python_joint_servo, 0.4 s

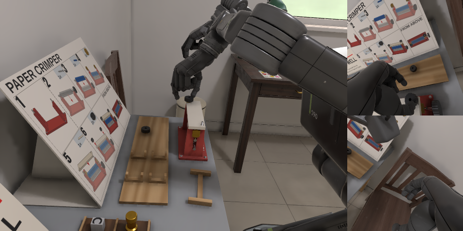R joints 127 80 -80 125 -93 89 -136, 431 -331 188, 0 0 -100, 100 1 0, 58, tips 15 10 124, 24 83 126, 6 83 125, -10 40 66, -21 39 60. L joints 127 -7 -95 86 83 -98 112, 477 -116 131, -3 -1 -100, -93 -37 3, 21, tips 15 -22 123, 15 -74 126, 7 -43 74, -10 -40 66, -21 -40 59. Torso joints 149. Base. Camera 522 617 423, -2 -89 -45, -100 -1 7
right.servo_j([2.209, 1.397, -1.393, 2.173, -1.625, 1.550, -2.373])
right.gripper.move(0.058)
right.move_thumb(0.015, 0.010, 0.124)
right.move_index(0.024, 0.083, 0.126)
right.move_middle(0.006, 0.083, 0.125)
right.move_ring(-0.010, 0.040, 0.066)
right.move_little(-0.021, 0.039, 0.060)
left.servo_j([2.224, -0.115, -1.655, 1.506, 1.445, -1.710, 1.946])
left.gripper.move(0.021)
left.move_thumb(0.015, -0.022, 0.123)
left.move_index(0.015, -0.074, 0.126)
left.move_middle(0.007, -0.043, 0.074)
left.move_ring(-0.010, -0.040, 0.066)
left.move_little(-0.021, -0.040, 0.059)
torso.move(0.149)
base.move(0.000, 0.000, 0.000)

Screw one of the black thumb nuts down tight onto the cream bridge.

right.servo_j([2.211, 1.396, -1.391, 2.169, -1.622, 1.552, -2.376])
right.gripper.move(0.059)
right.move_index(0.024, 0.084, 0.126)
right.move_ring(-0.010, 0.041, 0.065)
left.servo_j([2.208, -0.131, -1.672, 1.548, 1.432, -1.711, 1.998])
left.gripper.move(0.008)
left.move_thumb(0.015, -0.031, 0.124)
left.move_index(0.015, -0.063, 0.126)
left.move_ring(-0.010, -0.041, 0.065)
left.move_little(-0.022, -0.040, 0.059)
torso.move(0.148)
